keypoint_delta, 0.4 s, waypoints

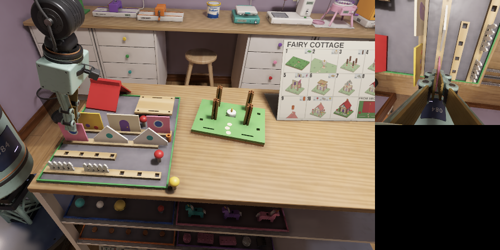R -364 487 556, -23 97 1, -6 0 -100, 4. Camera 578, 1 66 75, 100 -2 0

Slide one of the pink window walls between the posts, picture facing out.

R503466501500500496500500505
